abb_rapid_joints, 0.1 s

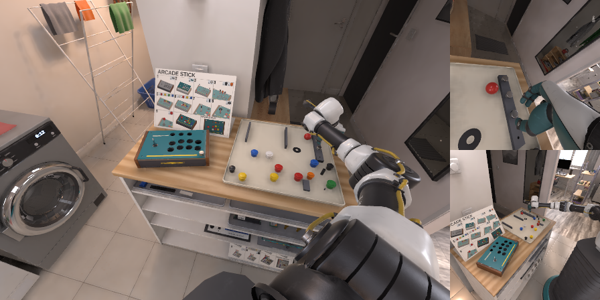R joints 4 70 62 35 -72 78, 294 -807 75, 0 0 -100, -10 -99 0, 32, tips 15 23 125, 24 70 126, 6 70 125, -10 40 66, -21 39 60. Torso joints 364. Base. Head -38 42. Camera 69 -59 611, 57 -45 -69, -61 -79 1
MoveAbsJ [3.9,70.1,62.3,34.7,-72.3,77.7], vmax, fine, tool0;
g_MoveTo 32.4;
Set_thumb [15.4,22.9,124.9];
Set_index [23.7,70.1,125.6];
Set_middle [6.4,70.4,125.5];
Set_ring [-9.6,40.3,65.6];
Set_little [-21.5,39.1,59.7];
Set_torso [364.1];
Set_base [0.0,0.0,0.0];
Set_head [-37.9,42.0];

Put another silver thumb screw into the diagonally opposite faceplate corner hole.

MoveAbsJ [6.2,66.5,60.0,30.2,-70.9,77.0], vmax, fine, tool0;
g_MoveTo 32.7;
Set_thumb [15.3,23.1,124.8];
Set_index [23.7,69.3,125.6];
Set_middle [6.4,70.5,125.5];
Set_ring [-9.7,40.5,65.0];
Set_little [-21.4,39.1,59.2];
Set_base [0.1,0.0,0.0];
